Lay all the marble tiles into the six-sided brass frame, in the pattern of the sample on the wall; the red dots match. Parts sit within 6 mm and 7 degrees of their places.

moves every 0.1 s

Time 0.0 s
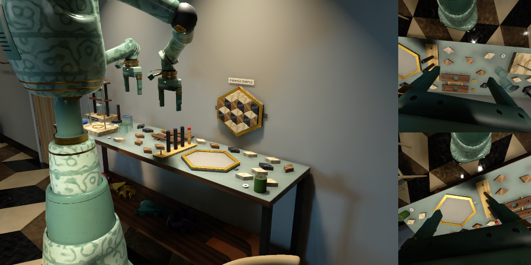C517 R469573571500600500432500573110e489484510 L418566626500600500432500574110e358528591

R500500500500500500460
R500495500500503500460
R499488501499507501460
R500479504499512502485
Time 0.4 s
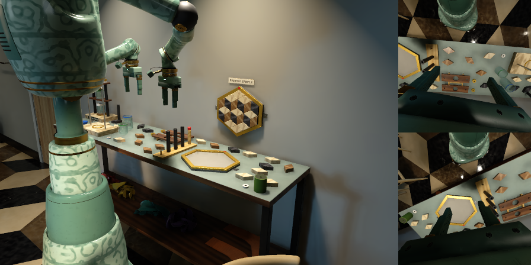C517 R469570572499600499438500578056e489483510 L418566626500600500432500574110e358528591

R500473508498516502500
R500469513498517503500
R500469518498517503500
R501469521499518503500
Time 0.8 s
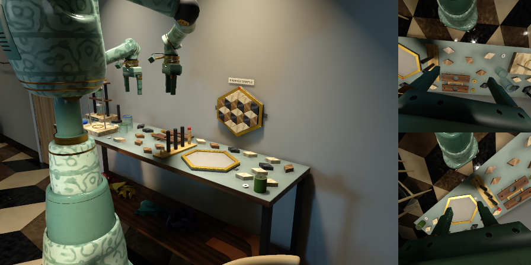C517 R469556578494600498461500592056e490477513 L418566626500600500432500574110e358528591

R501471523499517503500
R502472524499517503500
R502473526499518503500
R501474526499517503500
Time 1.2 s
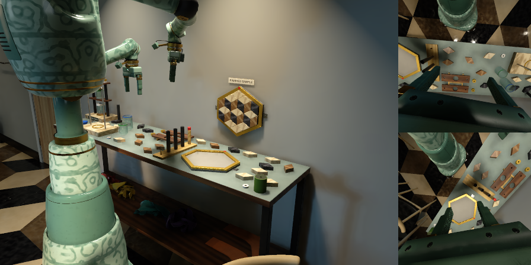C517 R470544590489599498487500599056e489473520 L418566626500600500432500574110e358528591

R501475527500517503500
R502475528501518503500
R502475529501518503500
R502476528500517503500
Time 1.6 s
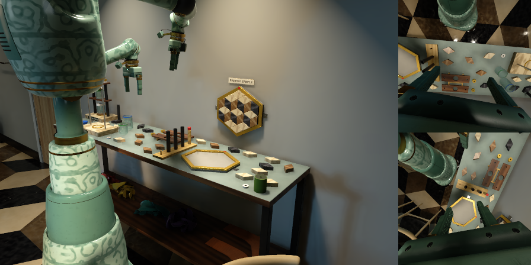C517 R471533602484599502515500599056e487469528 L418566626500600500432500574110e358528591

R503477529501517503500
R503477530501517503500
R502478529501517503500
R502477530502518502500
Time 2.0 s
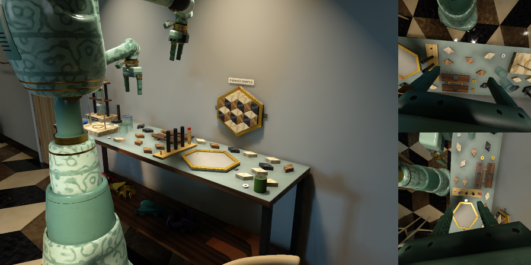C517 R472523616481598508541501591056e482465538 L418566626500600500432500574110e358528591

R503477529502517502500
R503478529502517503500
R502480527502518502500
R502484522502517502500
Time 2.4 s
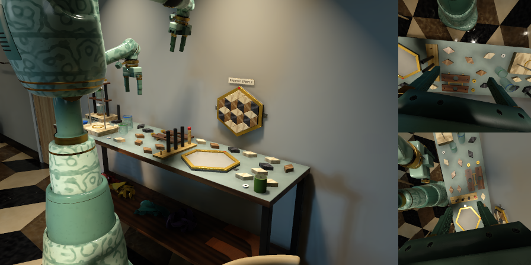C517 R474514628480597515564501577056e475461547 L418566626500600500432500574110e358528591

R502487517502515501500
R501492510502510501500
hold
R500500500501501500500
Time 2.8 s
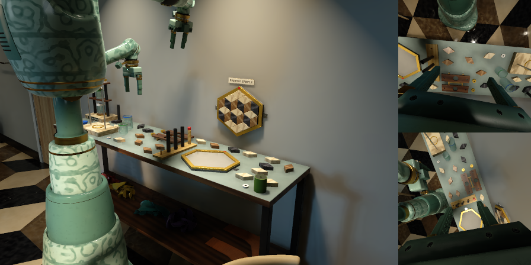C517 R474511632481596520573501569056e473459549 L418566626500600500432500574110e358528591

hold
hold
hold
L501498499
L508495499500503498500
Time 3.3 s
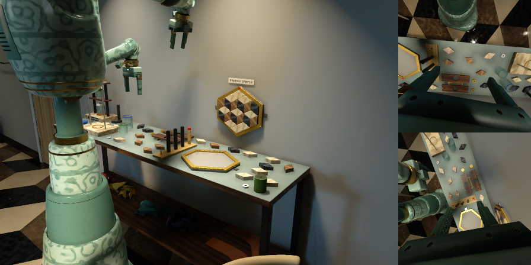C517 R474511632481596520573500568056e473459549 L418566626500600500432500574110e358528591

L520489498501508495500e505497512
L532482497501513493500e509494521
L541476494502517491500e514490527
L546471491502521490500e516486533
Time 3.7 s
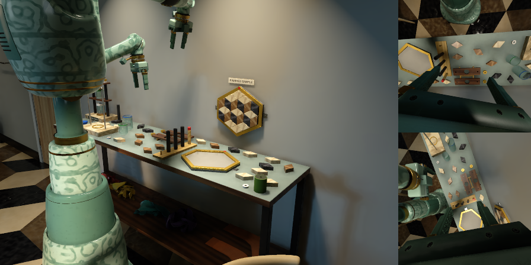C517 R474511632481596520573500568056e473459549 L431558625509600501447504585110e362525599

L547468487502525490500e518481539
L543468485503528492500e519476542
L535472485503528495500e518470544
L525476488503527498500e517464546
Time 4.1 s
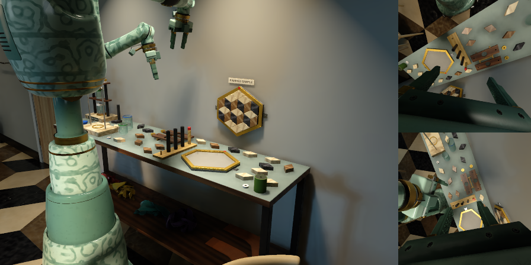C517 R474511632481596520573500568056e473459549 L450545619520598499486504599110e371514617

L515481495503525501500e514459545
L505485505503522504500e511454544
L497489515503517506500e507451541
L491490525502512508500e503449537
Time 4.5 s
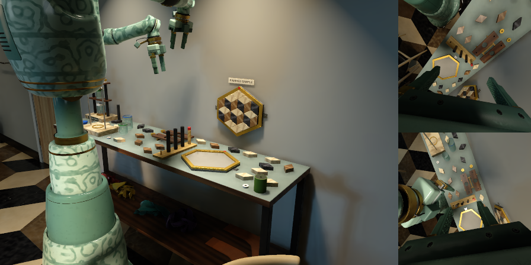C517 R474511632481596520573500568056e473460549 L454539620516599498516499599110e376495636

L486490533501507508500e499449532
L483488538501503507500e495450528
L483487540501499506500e493455522
L484486538500497505500e491460517
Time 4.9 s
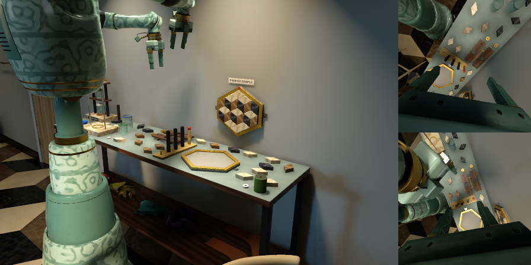C517 R474511632481596520573500568056e473460549 L447534637504600500524499597110e374474648

L485485534500496503500e491467513
L487487529500495502500e492475509
Re499503501 L491490521500496501500e494481506
L494494512e496488504
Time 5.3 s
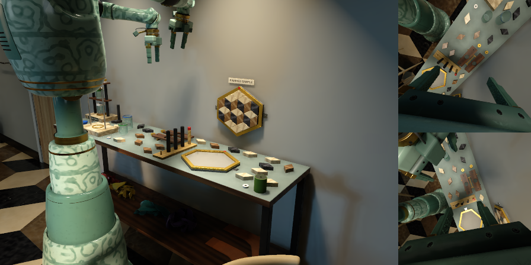C517 R474511632481596520573500568056e473460549 L442529650500600500518500598110e370462653

L497497505
L499498501
hold
hold
